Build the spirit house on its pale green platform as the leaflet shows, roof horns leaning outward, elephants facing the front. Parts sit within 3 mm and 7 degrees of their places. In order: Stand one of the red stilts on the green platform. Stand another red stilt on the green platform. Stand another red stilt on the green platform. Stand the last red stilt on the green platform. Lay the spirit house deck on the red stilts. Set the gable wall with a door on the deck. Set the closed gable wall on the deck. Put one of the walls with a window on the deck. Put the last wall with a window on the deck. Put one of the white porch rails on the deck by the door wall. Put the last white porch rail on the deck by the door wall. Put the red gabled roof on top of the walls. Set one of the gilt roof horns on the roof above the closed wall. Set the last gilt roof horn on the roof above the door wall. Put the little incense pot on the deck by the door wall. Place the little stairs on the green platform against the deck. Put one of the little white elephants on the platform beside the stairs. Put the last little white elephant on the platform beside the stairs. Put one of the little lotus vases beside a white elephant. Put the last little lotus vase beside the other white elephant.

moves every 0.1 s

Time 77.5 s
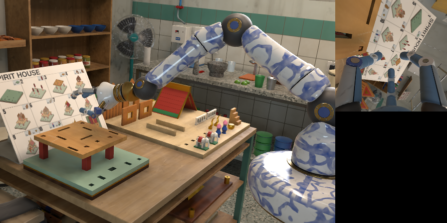C518 R437593554414536535473408528046t500469646i527516646m473516647e555521522

R510496578494496485500e512504520
R521494576495497484500
R532492573495499482500
R540491567495501482500
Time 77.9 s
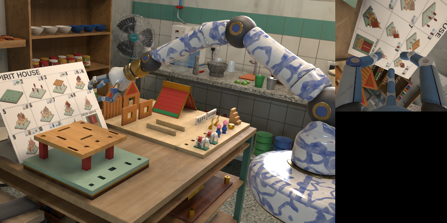C518 R447591585424558530451419533046t500469646i527516646m473516647e560523530

R545490560496502483500
R549490555496503483500
R550489546496504484500
R548488538496505485500
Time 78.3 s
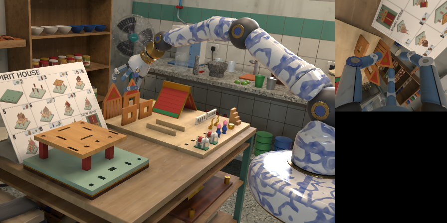C518 R467587607441575529436434540046t500469646i527516646m473516647e564524536

R544489530497505487500
R537491523498505489500
R529493516498504492500e506503507
R519496510499502495500
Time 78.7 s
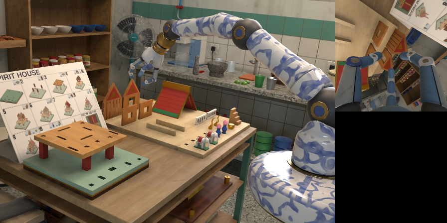C518 R482583616454583530430445546046t500469646i527516646m473516647e567525539

R509498505499501497500
R502499501
hold
hold
hold
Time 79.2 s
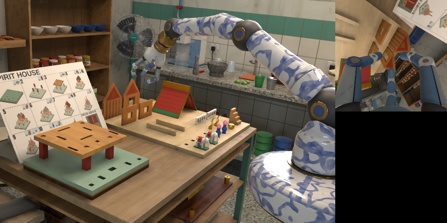C518 R483583617455584530429446546046t500469646i527516646m473516647e568526539

B504497500
B511491500
B520483500
B527477500
